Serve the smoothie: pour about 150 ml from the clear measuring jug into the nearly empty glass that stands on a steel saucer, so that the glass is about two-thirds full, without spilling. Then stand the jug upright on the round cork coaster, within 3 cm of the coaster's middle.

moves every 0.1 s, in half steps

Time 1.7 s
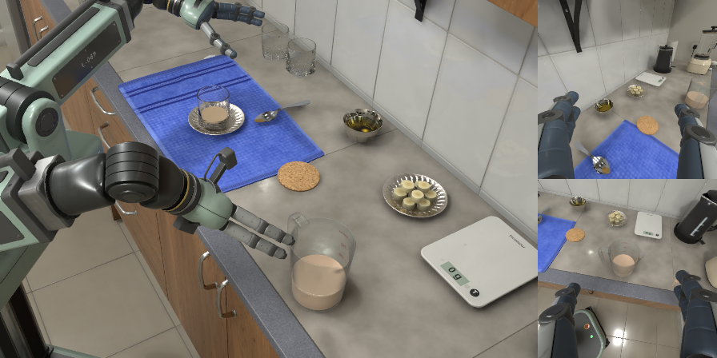C542 R493668412557573538566487426126t500425646i512574647m488574647e435633392 L487667555590529467463509407126t500575645i512426647m488426647e420653554

R500500498 L500498498
R502502499502500500500
R506510499504498499500
R514524501509494498500
R524542503513492497500
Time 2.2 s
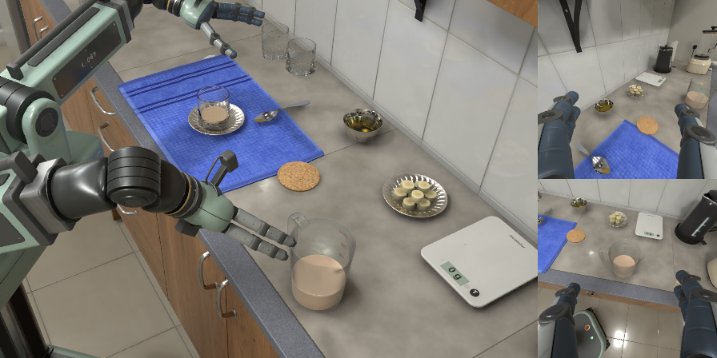C542 R493669412556572540567488426126t500425646i512574647m488574647e436635391 L487667555590529467463509407126t500575645i512426647m488426647e420653554

R532562505522488493500
R537582509529486488500
R539598511535486483500
R539606511536490480500
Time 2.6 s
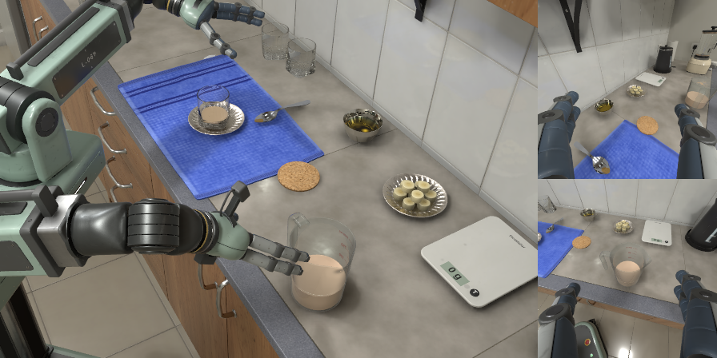C542 R499681414557562554572495431126t500425646i512574647m488574647e440648386 L487667555590529467463509407126t500575645i512426647m488426647e420653554

R534610512536494476500
R528610511537498474500
R520608511535502473500
R516602510533506473500
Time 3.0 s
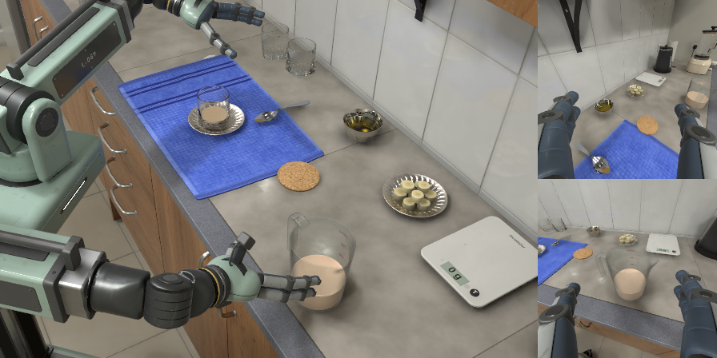C542 R504699417562541566573499432126t500425646i512574647m488574647e442672382 L487667555590529467463509407126t500575645i512426647m488426647e420653554

R512596509531510474500
R512590509528512476500
R510578509523512479500
R509566506519512482500
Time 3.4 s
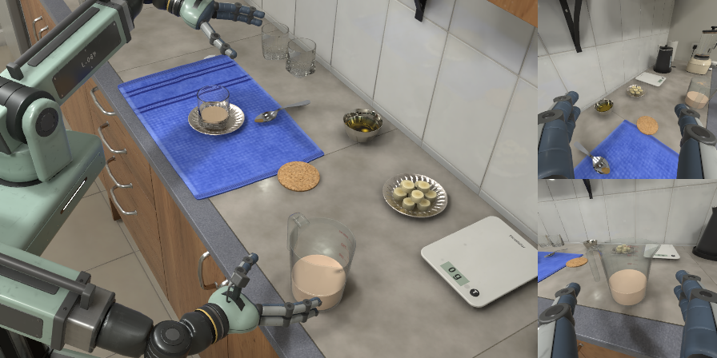C542 R506713419571520568569500428126t500425646i512574647m488574647e440693383 L487667555590529467463509407126t500575645i512426647m488426647e420653554

R507548506513510487500
R505532503511506490500
R503518503
R502508500503502497500
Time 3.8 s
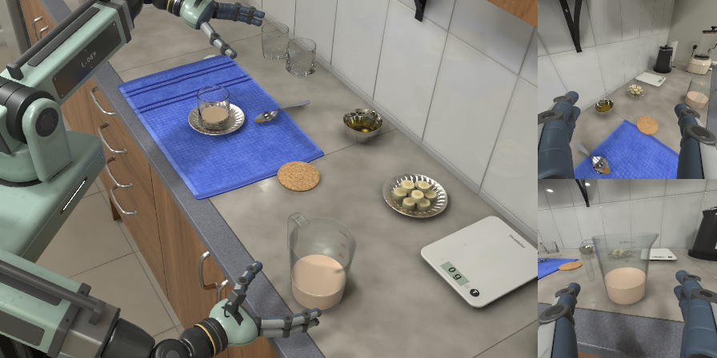C542 R508720420575511566566500425126t500425646i512574647m488574647e440703384 L487667555590529467463509407126t500575645i512426647m488426647e420653554

hold
hold
hold
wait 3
R500496498
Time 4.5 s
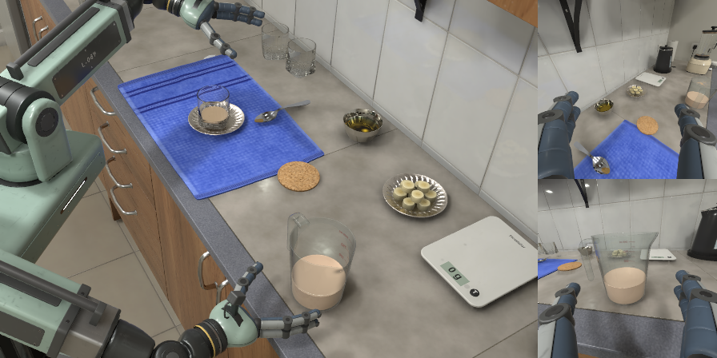C542 R508720420575510565566500425126t500425646i512574647m488574647e440703384 L487667555590529467463509407126t500575645i512426647m488426647e420653554

hold
hold
hold
R502500500
R505502505500502500500
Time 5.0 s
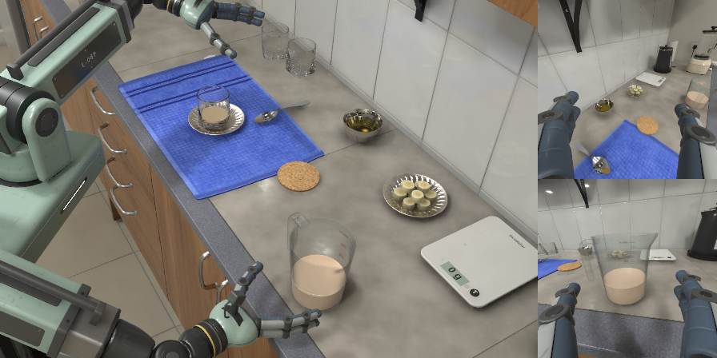C542 R508720420575510565566500425126t500425646i512574647m488574647e440703384 L487667555590529467463509407126t500575645i512426647m488426647e420653554

R511504515500506500500
R525508533500514500500
R542510549500520500500
R557514563500522500500
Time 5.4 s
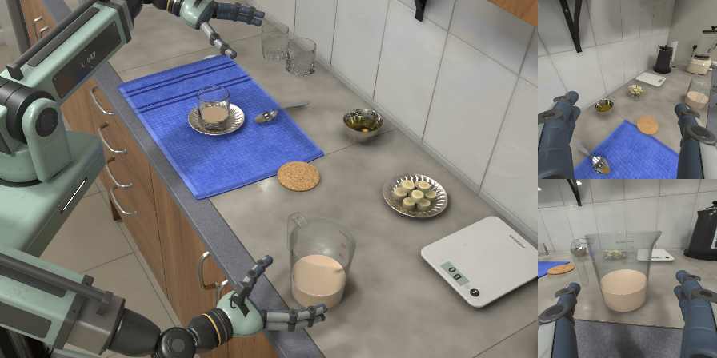C542 R513721425580510559560500420126t500425646i512574647m488574647e441704390 L487667555590529467463509407126t500575645i512426647m488426647e420653554

R567514567500522500500
R566512561500516500500
R560508551500510500500
R547502536500506502500
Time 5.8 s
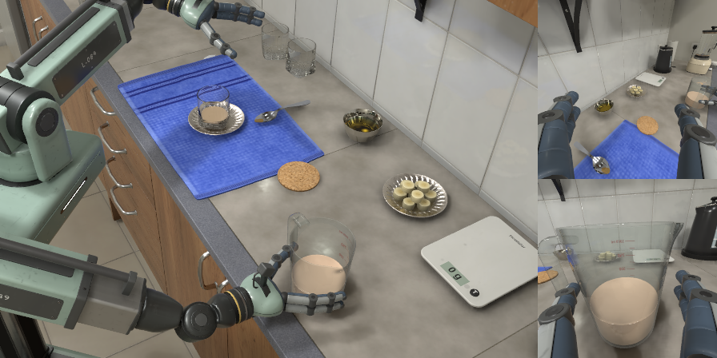C542 R523723434585510552553500415126t500425646i512574647m488574647e448706401 L487667555590529467463509407126t500575645i512426647m488426647e420653554

R533500524
R520498513
hold
hold
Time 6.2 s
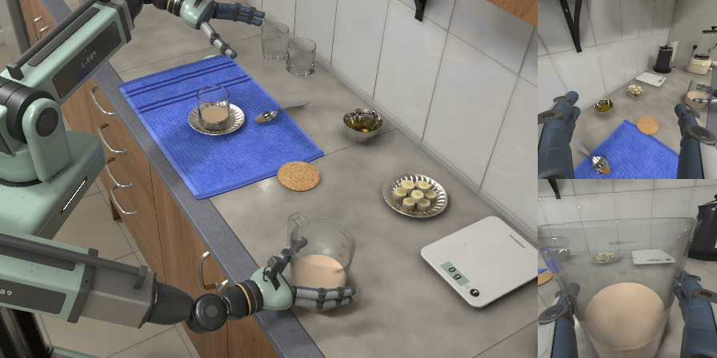C542 R527723437585511551552500414126t500425645i512574647m488574647e452706404 L487667555590529467463509407126t500575645i512426647m488426647e420653554

Rt500505500i500495500m500495500
hold
Rt500505500i500496500m500496500
Rt500504500i500496500m500496500
Rt500504500i500496500m500496500
Ri500496500m500496500
Rt500498500i500496500m500496500
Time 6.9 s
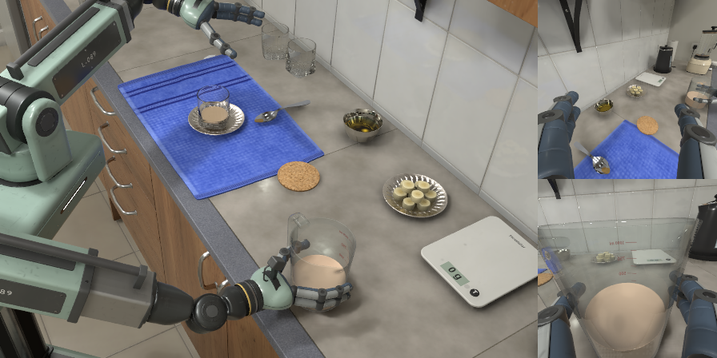C542 R527723437585511551552500414114t500432646i512564647m488563647e452706405 L487667555590529467463509407126t500575645i512426647m488426647e420653554

Ri500496500m500496500
Ri500501500
Rm500497500
Rm500497500
Rm500496500
Rt500509502i500495501
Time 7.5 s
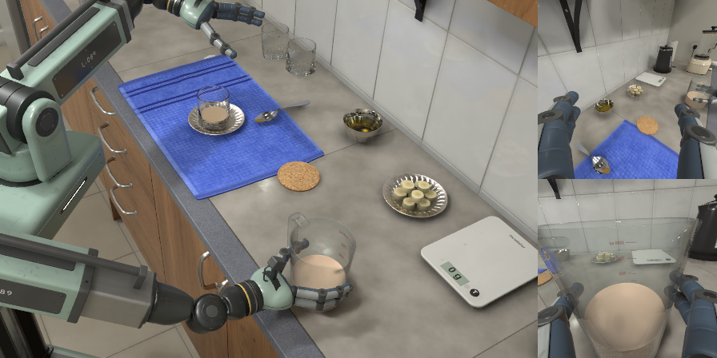C542 R527723437585511551552500414115t500430646i512565647m488559647e452706404 L487667555590529467463509407126t500575645i512426647m488426647e420653554

Rt500524503i500484502m500486501
Rt500537502i500474502m500475501
Rt500538501i500471502m500470501
Rm500469500
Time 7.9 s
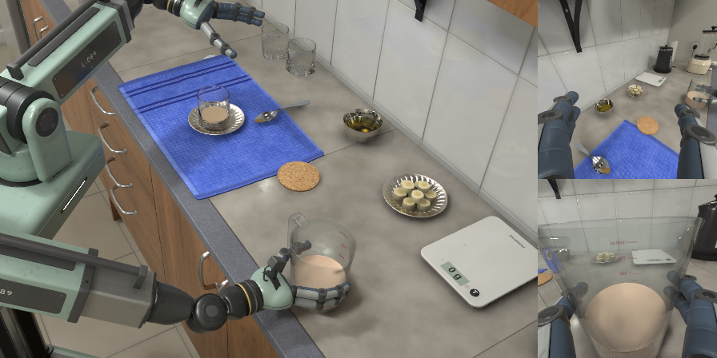C542 R527723437585511551552500414107t500437646i512562647m488559647e452706405 L487667555590529467463508407126t500575645i512426647m488426647e420653554

Ri500471502
Rt500535500
hold
hold
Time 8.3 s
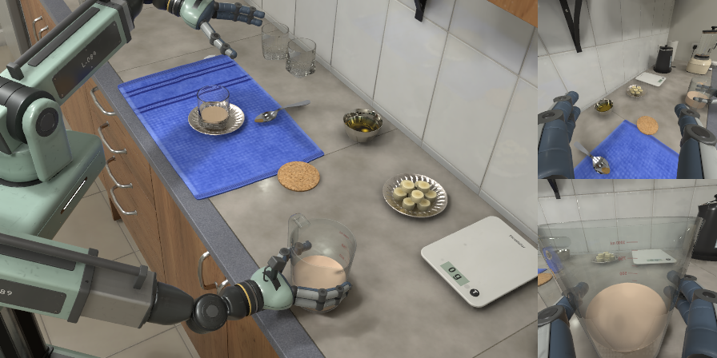C542 R527723437585511551552500414106t500437646i512562647m488559647e452706405 L487667555590529467463509407126t500575645i512426647m488426647e420653554

hold
hold
R499500498
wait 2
R496492499
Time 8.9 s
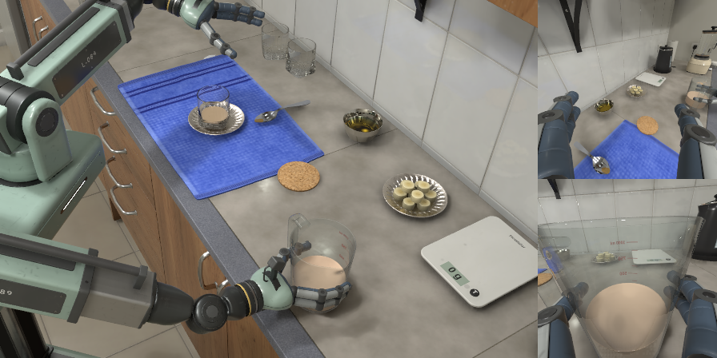C542 R527723437585511551552500414106t500437646i512562647m488559647e452707404 L487667555590529467463509407126t500575645i512426647m488426647e420653554

R495484503500498500500
R487468513500494498500
R478454526500490498500
R461448546500484500500
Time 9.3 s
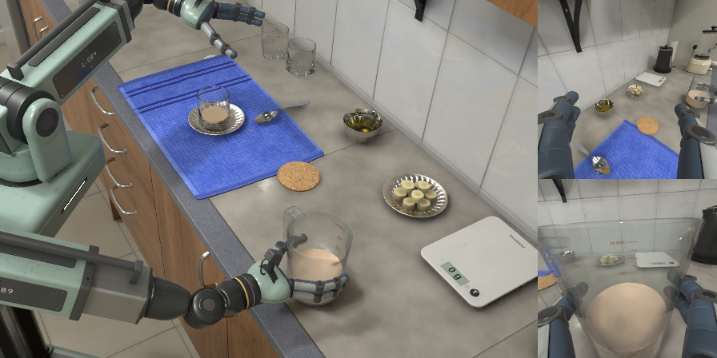C542 R524719439583511554555500416106t500437646i512562647m488559647e451704405 L487667555590529467463508407126t500575645i512426647m488426647e420653554

R446446565500476500500
R430454582500468500500
R419460594500462500500
R413470601502458500500
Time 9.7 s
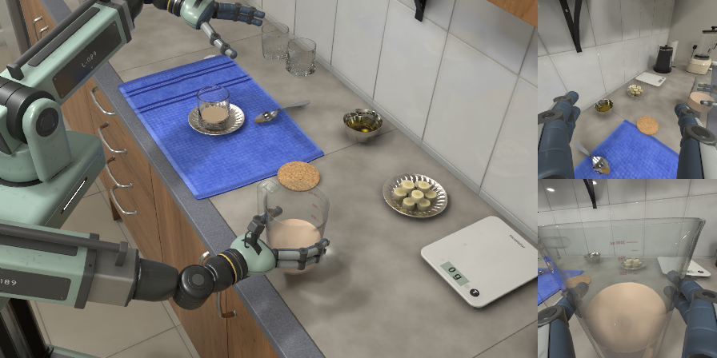C542 R513712454573511568568500427106t500437646i512562647m488559647e446697409 L487667555590529467463509407126t500575645i512426647m488426647e420653554

R409476602502454500500
R409480602500452500500
R407484601500452500500
R405486601500450500500
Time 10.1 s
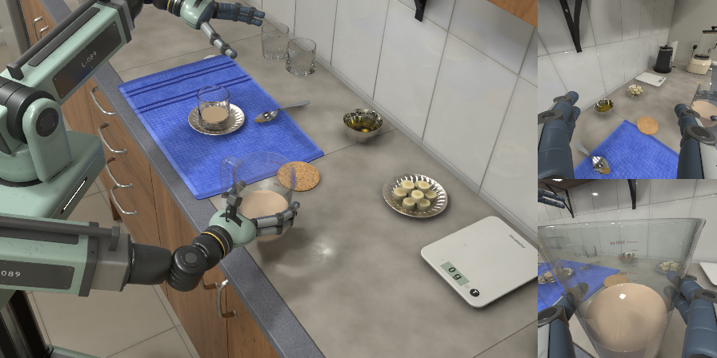C542 R498709471553511584585500447106t500437646i512562647m488559647e443695415 L487667555590529467463508407126t500575645i512426647m488426647e420653554

R405490601500450500500
R405492601500450500500
R405494601500450500500
R405494601500450502500
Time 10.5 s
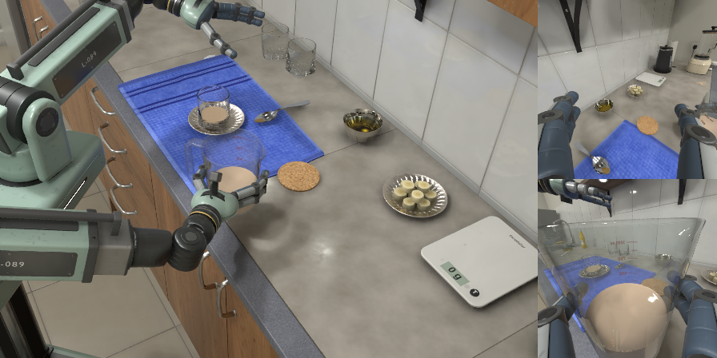C542 R482708489527511596596500473106t500437646i512562647m488559647e442694423 L487667555590529467463508407126t500575645i512426647m488426647e420653554

R405494601501450504500
R406496603500450508500
R408496604501452513500
R412496603500454518500
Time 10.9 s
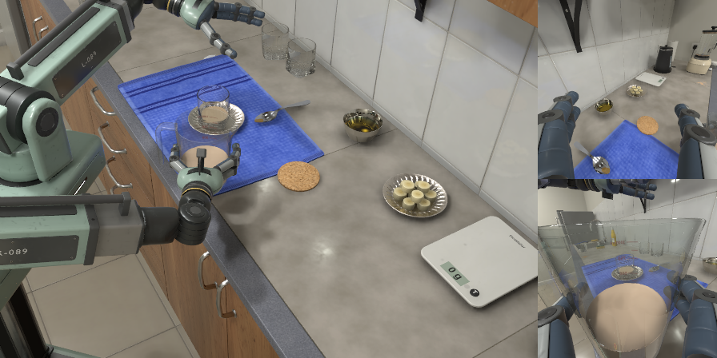C542 R466708506500511599600504500106t500437646i512562647m488559647e444694434 L487667555590529467463508407126t500575645i512426647m488426647e420653554

R417496600498456524500
R424496595497460530500
R434496591494464536500
R441494585493470539500
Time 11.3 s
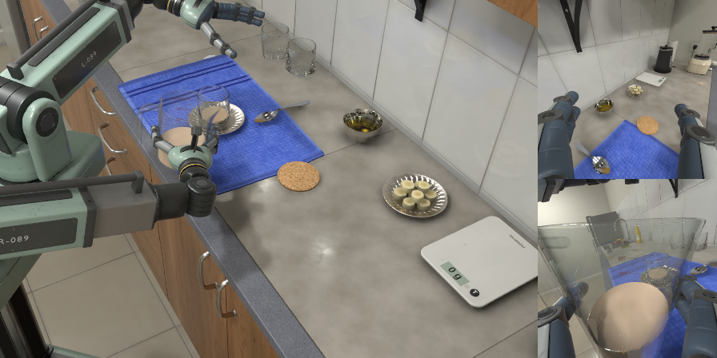C542 R453708522475511596595522522106t500437646i512562647m488559647e447695449 L487667555590529467463508407126t500575645i512426647m488426647e420653554

R450492581490474541500
R455492580489476540500
R461490579486476542500
R467490581484476541500
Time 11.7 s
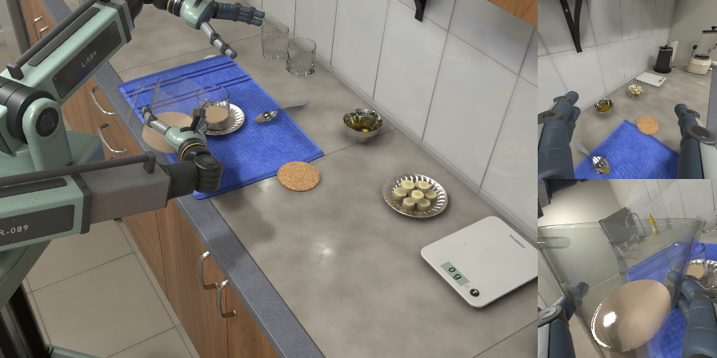C542 R446707536460509591584544532106t500437646i512562647m488559647e450695464 L487667555590529467463508407126t500575645i512426647m488426647e420653554

R471490582482478541500
R477488583483480539500
R481488582484482535500
R489486575485484529500
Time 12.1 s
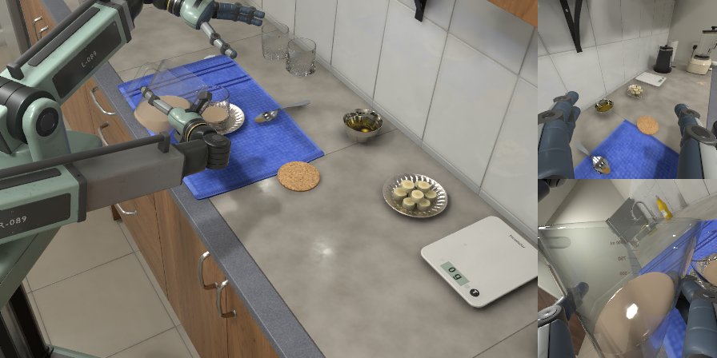C542 R442706550448507585568564536106t500437646i512562647m488559647e455696480 L487667555590529467463508407126t500575645i512426647m488426647e420653554

R493488564486488524500
R495488548490490518500
R499490533
R500492516496496507500
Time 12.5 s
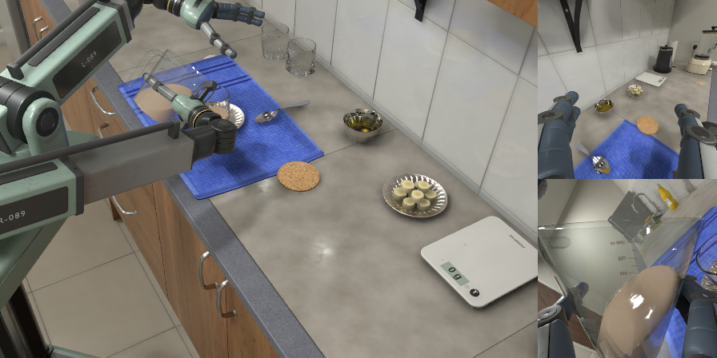C542 R441705558442507581559572536106t500437646i512562647m488559647e458696491 L487667555590529467463508407126t500575645i512426647m488426647e420653554

hold
R500496500500500502500
hold
hold
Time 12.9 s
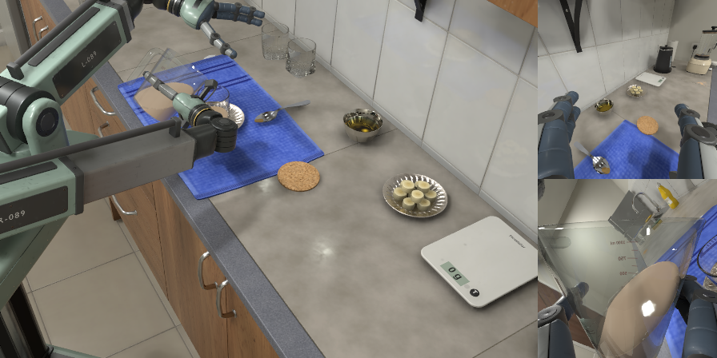C542 R441705559442506581558573536106t500437646i512562647m488559647e459696492 L487667555590529467463508407126t500575645i512426647m488426647e420653554

hold
hold
hold
Rt500533501i500470502m500468500
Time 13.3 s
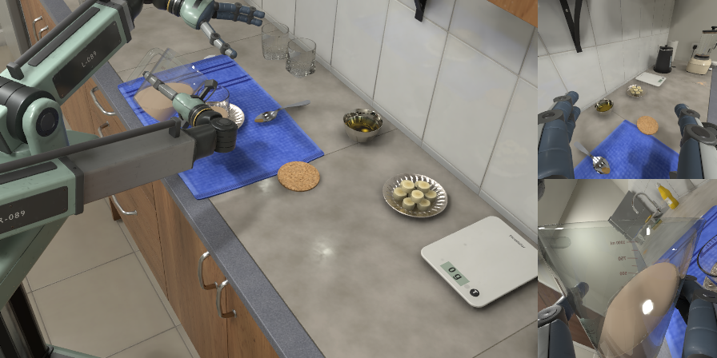C542 R441705559442506581558573536106t500437646i512562647m488559647e458696492 L487667555590529467463508407126t500575645i512426647m488426647e420653554

hold
hold
R500496500496500507500
R501498502491500514500
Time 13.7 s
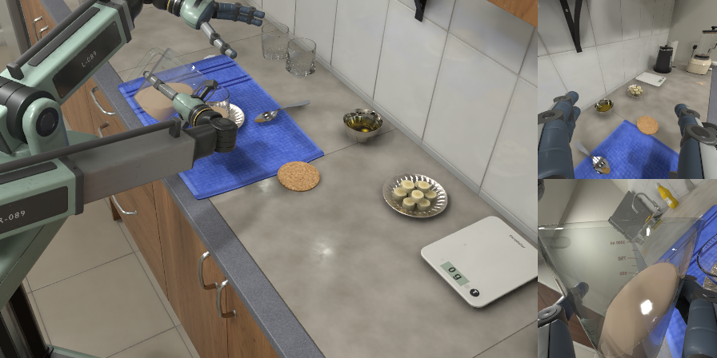C542 R441705559442506581557575535106t500437646i512562647m488559647e458696492 L487667555590529467463508407126t500575645i512426647m488426647e420653554

R503498503487500520500
R505500503486500524500
R506496501486500524500
R506494501487500522500
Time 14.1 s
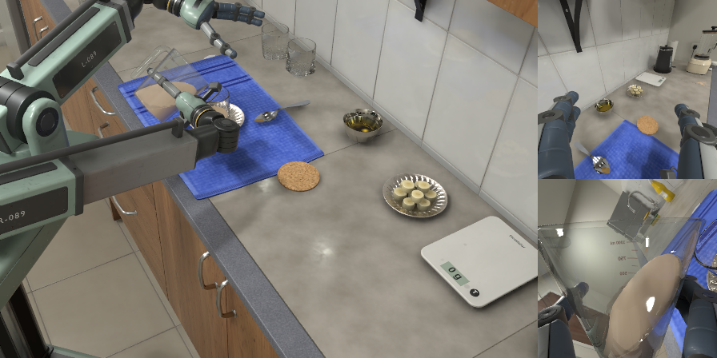C542 R442705560441505581547583529106t500437646i512562647m488559647e460697493 L487667555590529467463508407126t500575645i512426647m488426647e420653554

R506492499490500518500
R504490499491500514500
R504492499493500513500
R504492501493500511500
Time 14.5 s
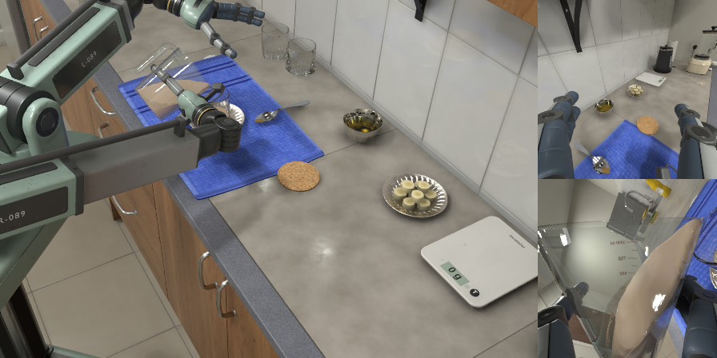C542 R443704560441504581539589525106t500437646i512562647m488559647e461697494 L487667555590529467463508407126t500575645i512426647m488426647e420653554

R504492501494500509500
R502492500496500507500
R502492499496500507500
R500492498496500507500
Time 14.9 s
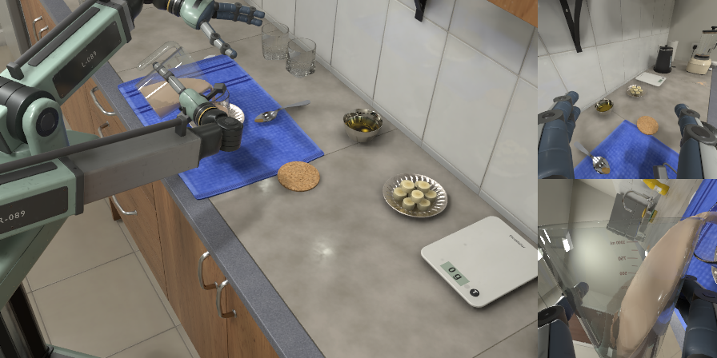C542 R443704560441503580535591523106t500437646i512562647m488559647e461696494 L487667555590529467463508407126t500575645i512426647m488426647e420653554

R502492499
R502490499497500505500
R502490499497500505500
R502490499497500505500
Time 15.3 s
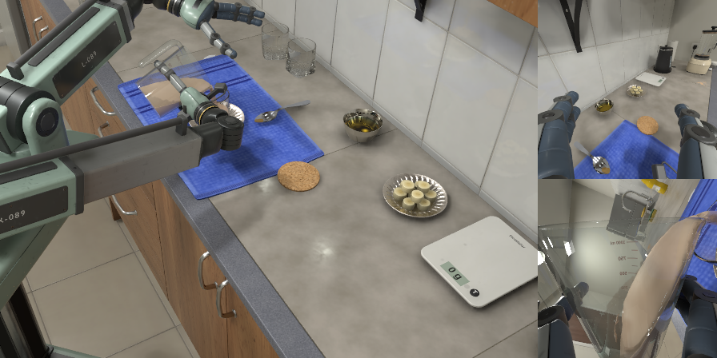C542 R443703560441503580532592521106t500437646i512562647m488559647e462696494 L487667555590529467463508407126t500575645i512426647m488426647e420653554

R500492498497500505500
R500492498
R500494498497500503500
R500494498
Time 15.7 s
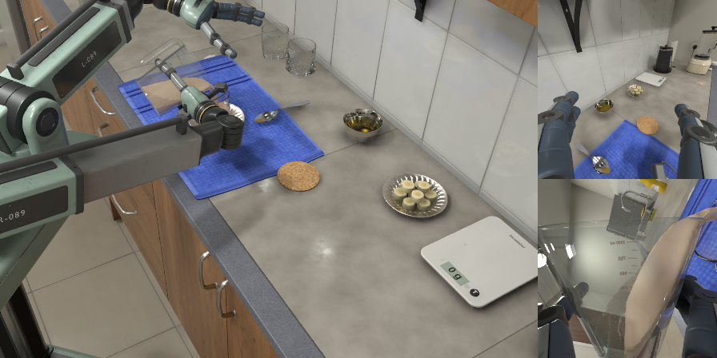C542 R444702560441503580530593519106t500437646i512562647m488559647e462696494 L487667555590529467463508407126t500575645i512426647m488426647e420653554

R502494499
R502494499500500502500
hold
hold
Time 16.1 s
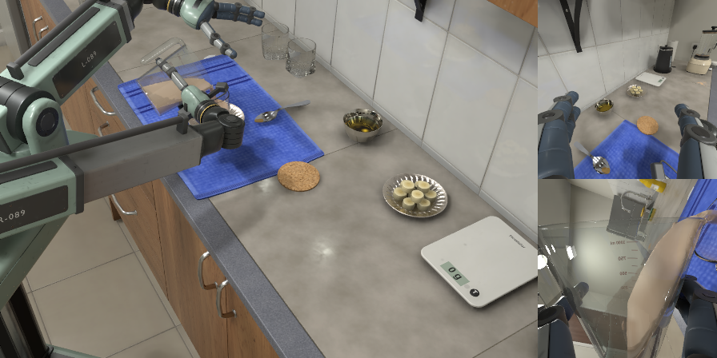C542 R444702561441502580529594519106t500437646i512562647m488559647e462695495 L487667555590529467463508407126t500575645i512426647m488426647e420653554

hold
hold
hold
hold
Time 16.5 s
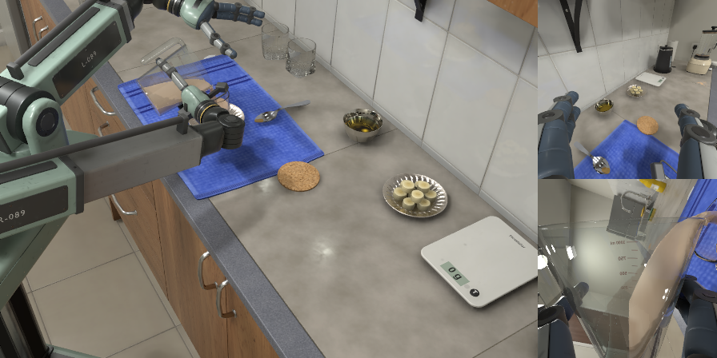C542 R444702560441502580529594519106t500437646i512562647m488559647e462695495 L487667555590529467463508407126t500575645i512426647m488426647e420653554

hold
hold
hold
hold
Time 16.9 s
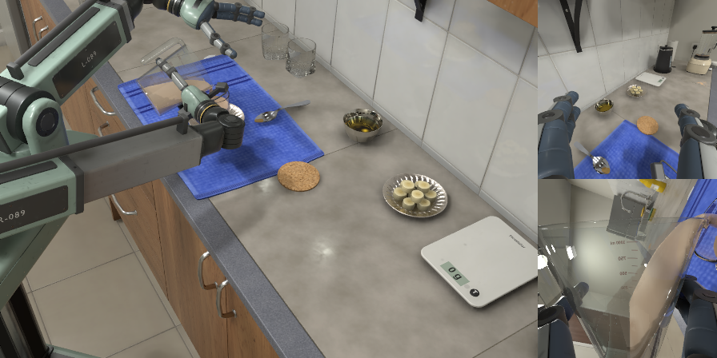C542 R444702560441502580529594519106t500437646i512562647m488559647e462695495 L487667555590529467463508407126t500575645i512426647m488426647e420653554

hold
hold
hold
hold
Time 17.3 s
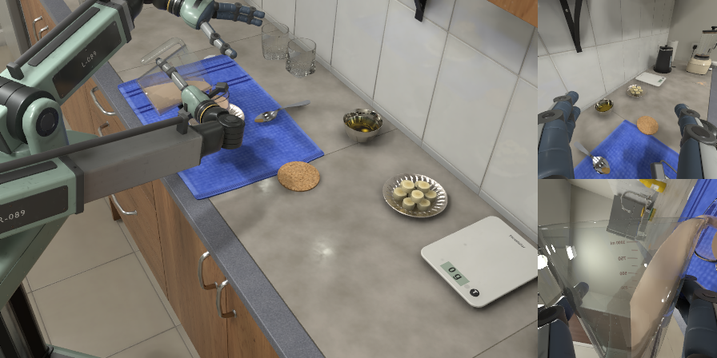C542 R444702560441502580529594519106t500437646i512562647m488559647e462695495 L487667555590529467463508407126t500575645i512426647m488426647e420653554

hold
hold
hold
hold
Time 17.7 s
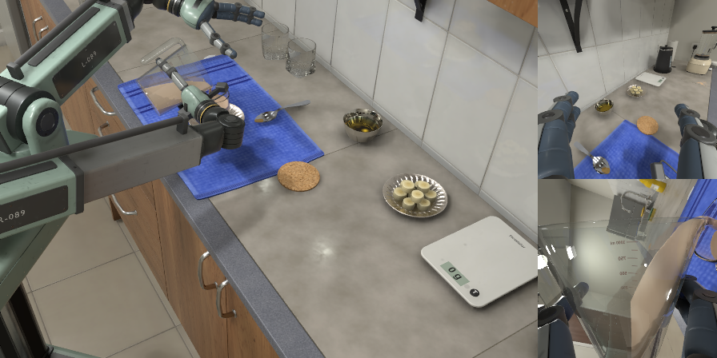C542 R444702560441502580529594519106t500437646i512562647m488559647e462695495 L487667555590529467463508407126t500575645i512426647m488426647e420653554

hold
hold
hold
hold
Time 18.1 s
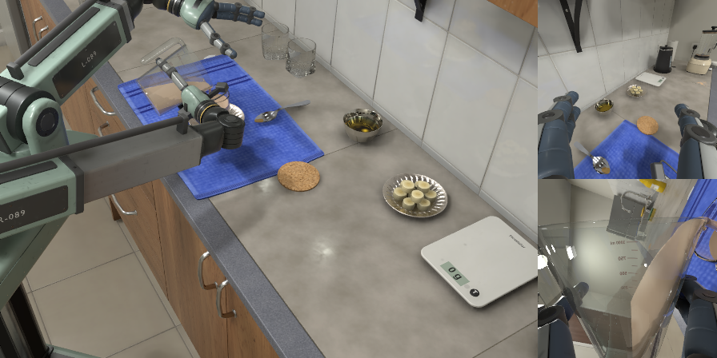C542 R444702560441502580529594519106t500437646i512562647m488559647e462695495 L487667555590529467463508407126t500575645i512426647m488426647e420653554

hold
hold
hold
hold
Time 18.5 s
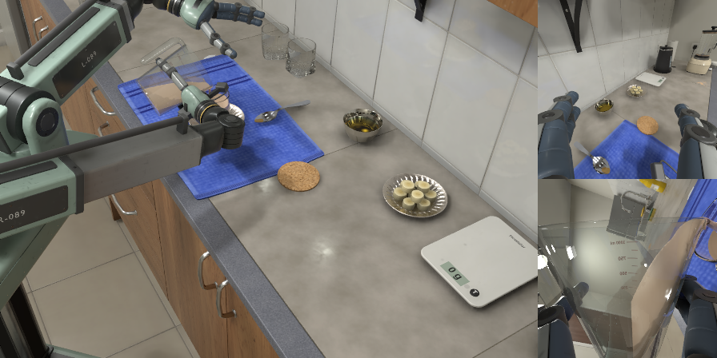C542 R444702560441502580529594519106t500437646i512562647m488559647e462695495 L487667555590529467463508407126t500575645i512426647m488426647e420653554

Rt500532501m500467500
hold
hold
R499498498500500498500
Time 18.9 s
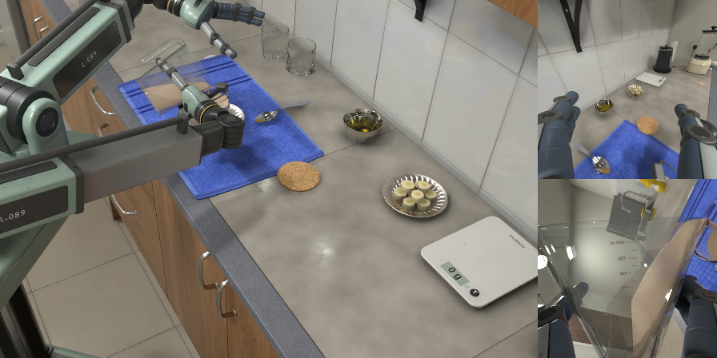C542 R444702560441502580529594519106t500437646i512562647m488559647e462695495 L487667555590529467463508407126t500575645i512426647m488426647e420653554

R497502497503500495500
R495506495507500489500
R495508495510500482500
R494508492514500476500
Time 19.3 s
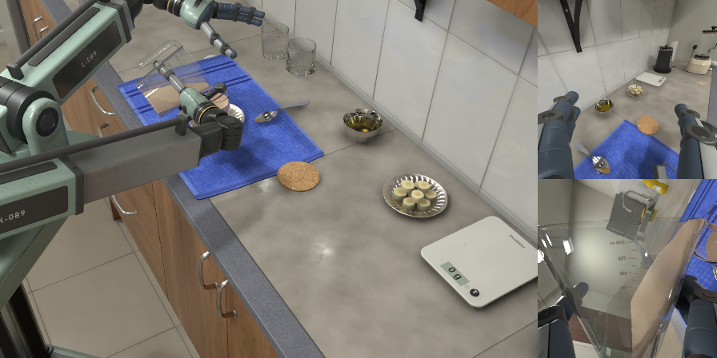C542 R443703560441503580536591522106t500437646i512562647m488559647e461696494 L487667555590529467463508407126t500575645i512426647m488426647e420653554

R494508492517500473500
R492506492517500473500
R493504494517500473500
R493500494514500475500
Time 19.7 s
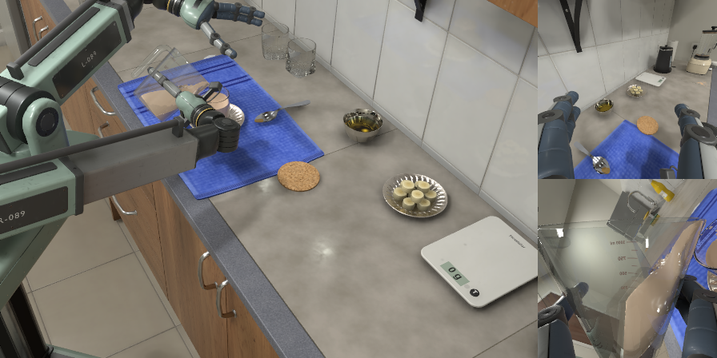C542 R442705559441505581549582530106t500437646i512562647m488559647e460696493 L487667555590529467463508407126t500575645i512426647m488426647e420653554

R493496494514500476500
R494490492514500476500
R494488492516500477500
R495486495516500475500
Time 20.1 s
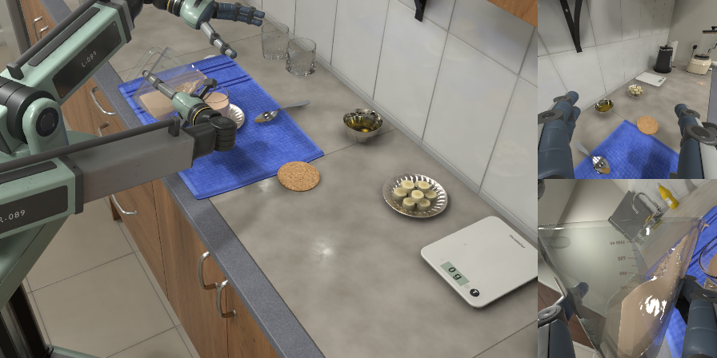C542 R441704559442507581560572537106t500437646i512562647m488559647e458695492 L487667555590529467463508407126t500575645i512426647m488426647e420653554

R495486495516500475500
R497486497514500475500
R497486495514500476500
R497486495514500476500
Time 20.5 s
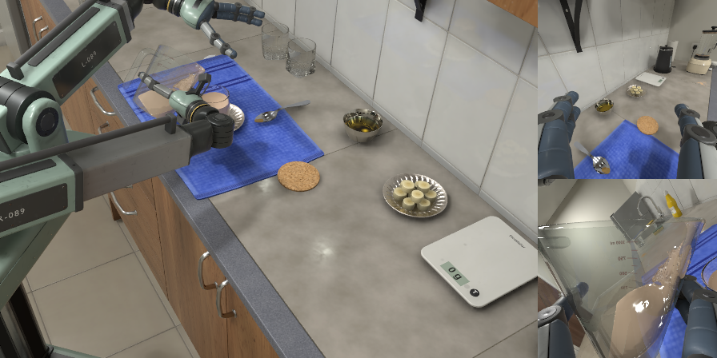C542 R440703559443508582569559542106t500437646i512562647m488559647e457693492 L487667555590529467463508407126t500575645i512426647m488426647e420653554

R497486495514500476500
R497488493514500476500
R498488491516500475500
R503490486517502473500
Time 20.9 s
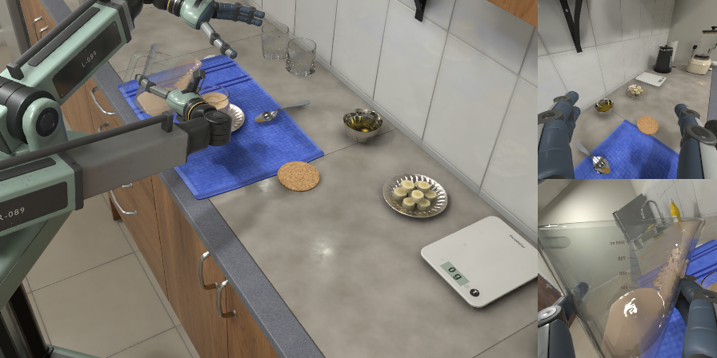C542 R440701558445509583576545546107t500437646i512562647m488559647e456691491 L487667555590529467463508407126t500575645i512426647m488426647e420653554

R509490478519506470500
R522492466520510466500
R536492453521514462500
R555496441519520461500
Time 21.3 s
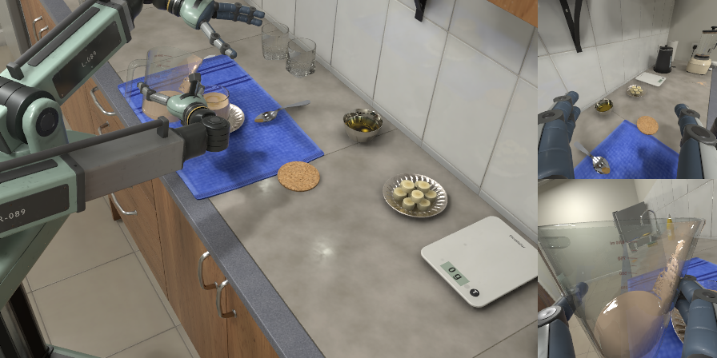C542 R444700553451510587586524545107t500437646i512562647m488558647e455690485 L487667555590529467463508407126t500575645i512426647m488426647e420653554

R576498431516526465500
R595504428511530470500
R611508427507532477500
R620514433506534483500
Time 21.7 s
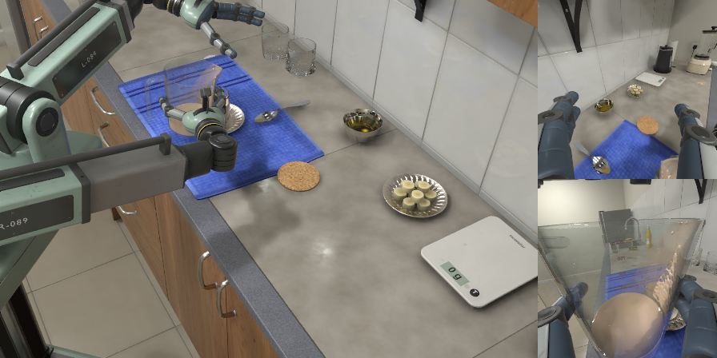C542 R459702542468511594595506531107t500436646i512561647m488558647e457690471 L487667555590529467463508407126t500575645i512426647m488426647e420653554

R625518441503534488500
R627520447502536492500
R628520454501536496500
R629518456501536496500
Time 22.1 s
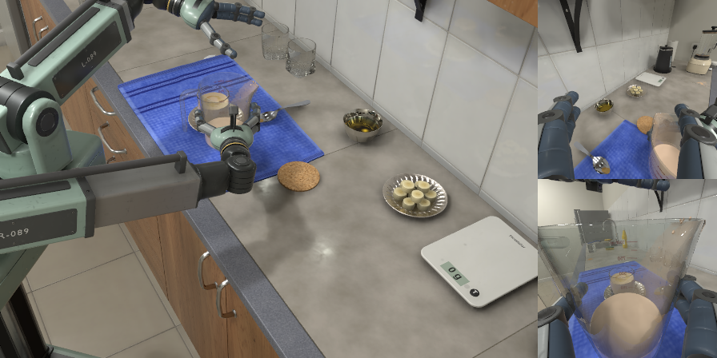C542 R480705533488511599599501512107t500436646i512561647m488558647e465693462 L487667555590529467463508407126t500575645i512426647m488426647e420653554

R631518459500536498500
R633518459500536498500
R630522460500534500500
R626528462500534500500
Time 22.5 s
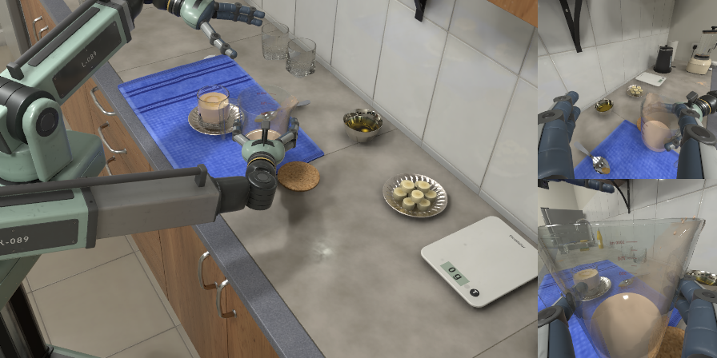C542 R502709527508511599600500492107t500436646i512561647m488558647e474696456 L487667555590529467463508407126t500575645i512426647m488426647e420653554

R615532465500530500500
R595538471498526500500
R573542478500520500500
R547538484500514500500
